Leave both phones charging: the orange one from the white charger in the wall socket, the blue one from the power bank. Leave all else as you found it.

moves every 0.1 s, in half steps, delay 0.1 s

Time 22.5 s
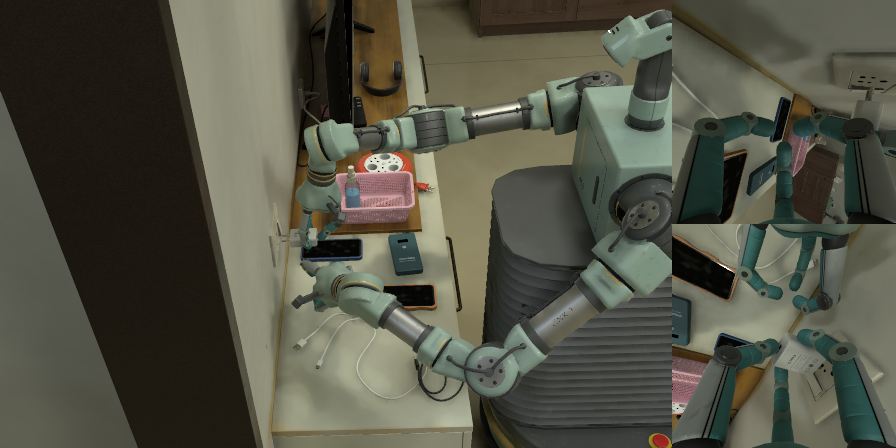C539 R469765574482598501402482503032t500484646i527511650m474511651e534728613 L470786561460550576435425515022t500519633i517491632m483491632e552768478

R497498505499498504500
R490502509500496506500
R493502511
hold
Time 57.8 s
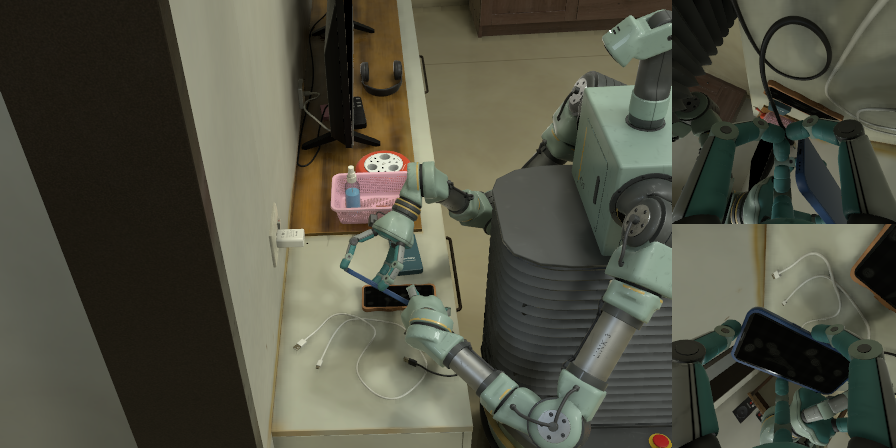C539 R499783558448562441585547475089t500439647i540520647m455523648e577791617 L525800549502557582444569453002t500511632i506495631m494494630e575776454

R502496501
hold
hold
Lt500486490i485511486m513511487
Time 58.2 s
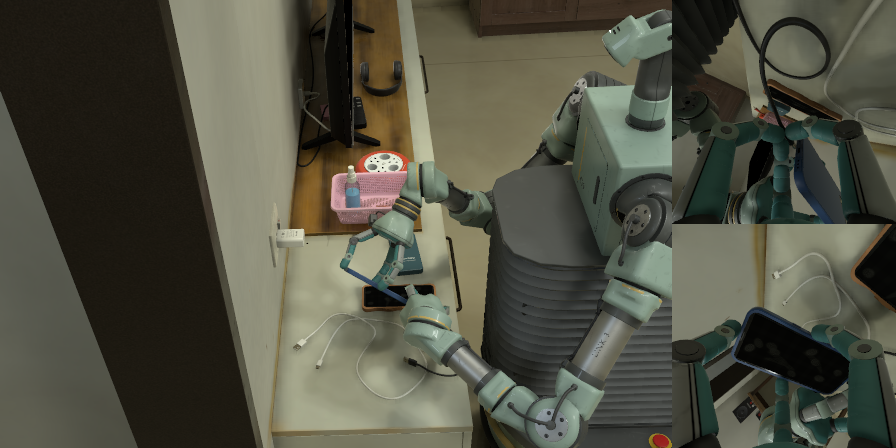C539 R499783558448562441585547475089t500439647i540520647m455523648e577791617 L525800549502558581445569452002t500511633i506495632m494493631e575776454

hold
hold
hold
hold
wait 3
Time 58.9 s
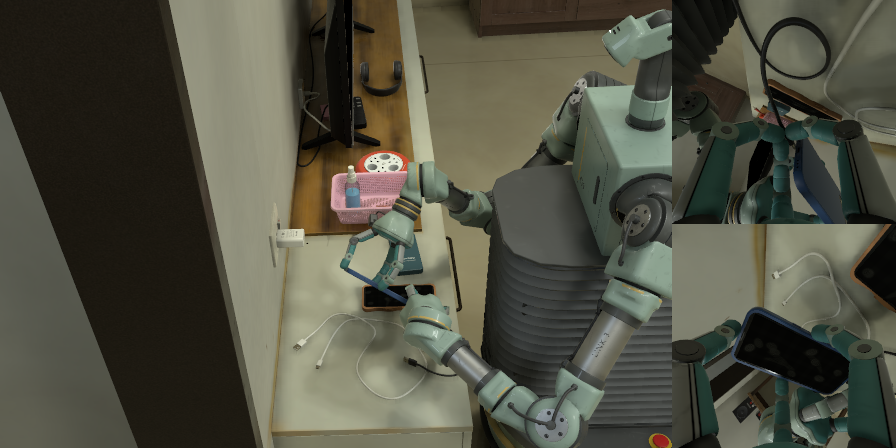C539 R499783558448562441585547475089t500439647i540520647m455523648e577792617 L525800549502558581445569452002t500511632i506495632m495493631e575776454

hold
hold
hold
Lt500490493i489508491m508509492
hold
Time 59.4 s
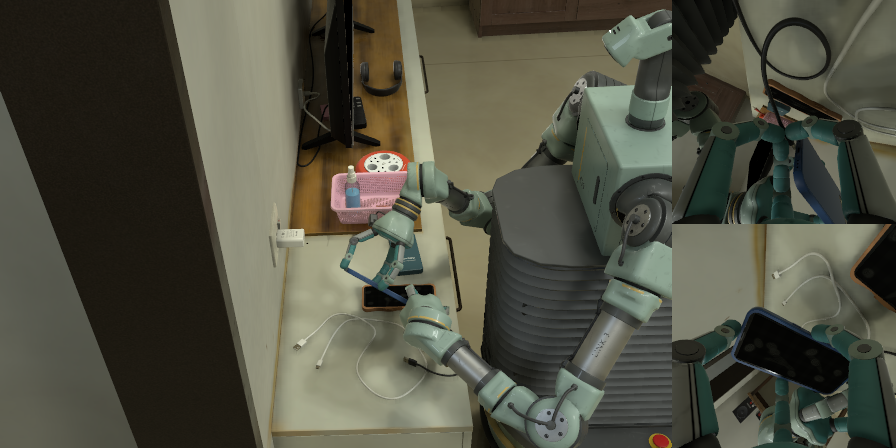C539 R499783558448562441585547475089t500439647i540520647m455523648e577791617 L525800549502558581445569452002t500511632i506495632m495493631e575776454

Lm509509492
hold
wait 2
Lt500489493i488508489m509509491
hold
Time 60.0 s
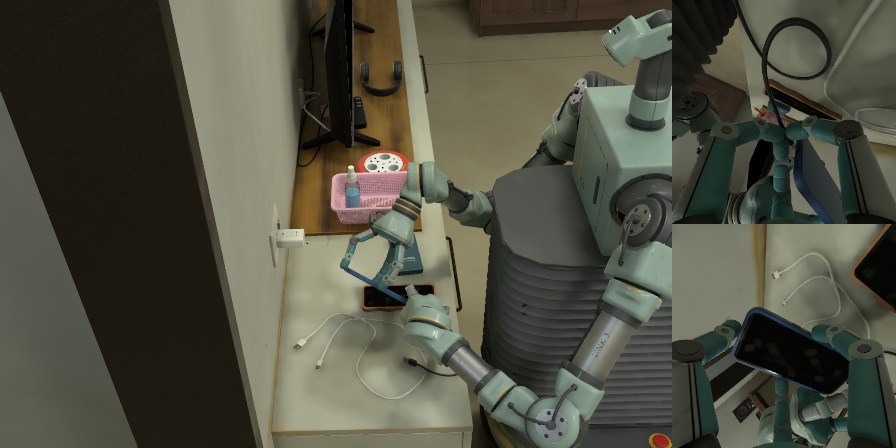C539 R499783558448562441585547475089t500439647i540520647m455523648e577791617 L525800549502558581445569452002t500511633i506495632m495493631e575776454

Lt500488492m510509490
Li488509489
Li487509488m510510490
Lm511510490
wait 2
Lt500487491i486510487m511510489
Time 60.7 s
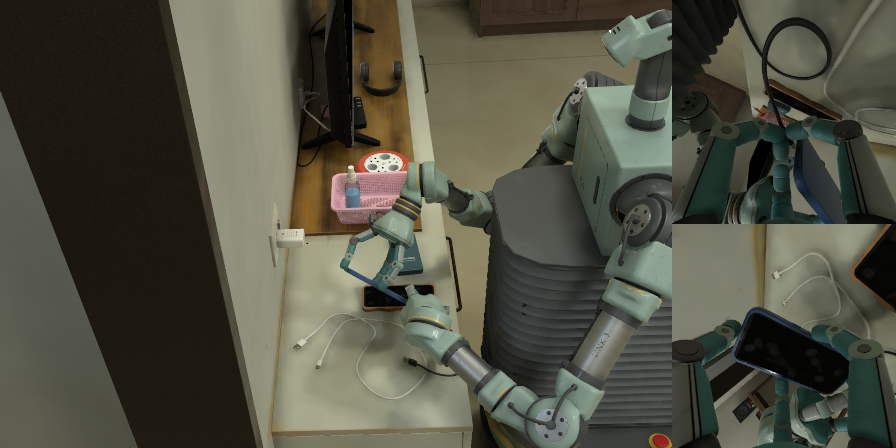C539 R499783558448562441585547475089t500439647i540520647m455523648e577791617 L525800549502558581445569452002t500510633i506495632m495493631e575776454

hold
Lm512511488
hold
Lt500489492i488509489m510510490
Lt500489493i489508490m509509491
hold
Li488508490
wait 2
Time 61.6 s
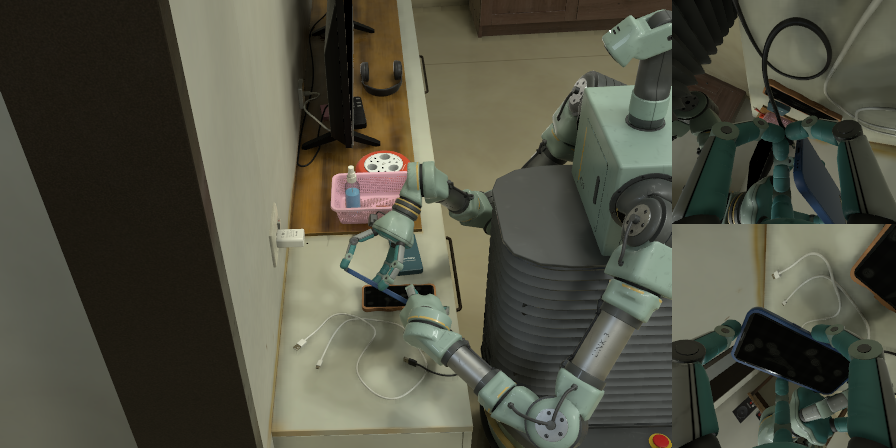C539 R499783558448562441585547475089t500439647i540520647m455523648e577791617 L525800549502558581445569452002t500510633i506495632m495493631e575776454

hold
hold
hold
hold
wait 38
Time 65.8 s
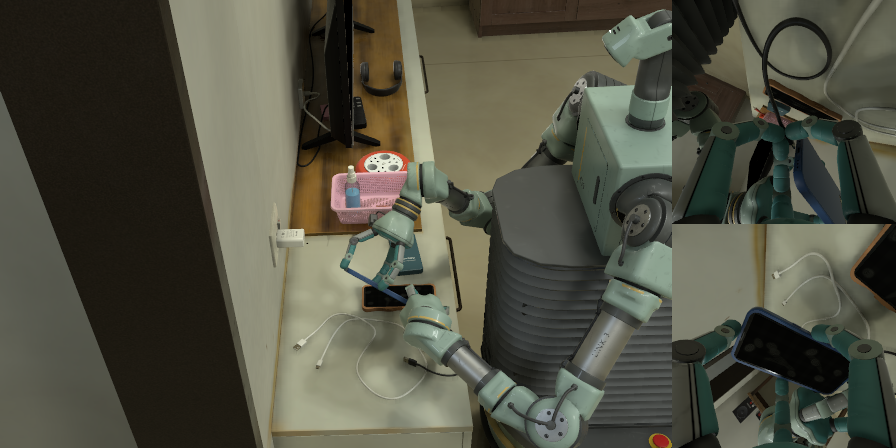C539 R499783558448562441585547475089t500439647i540520647m455523648e577791617 L525800549502558581445569452002t500510633i506495632m495493631e575776454

hold
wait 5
L500496500498500501500
L498496501
L496496501496498501500
